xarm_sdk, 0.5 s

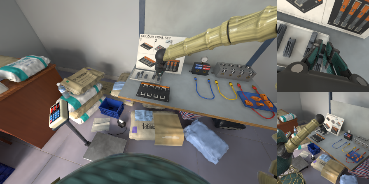R 874 12 57, 51 -2 -86, -4 -100 0, 14. Head 13 45. Camera 130 18 545, 69 16 -70, 23 -97 0
arm.set_servo_cartesian([874.2, 12.1, 56.6, -179.7, -30.5, -2.3])
arm.set_gripper_position(107)
head.move(13.3, 44.6)

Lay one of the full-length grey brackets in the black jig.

arm.set_servo_cartesian([830.7, 0.0, 95.3, -179.6, -30.5, -1.8])
arm.set_gripper_position(0)
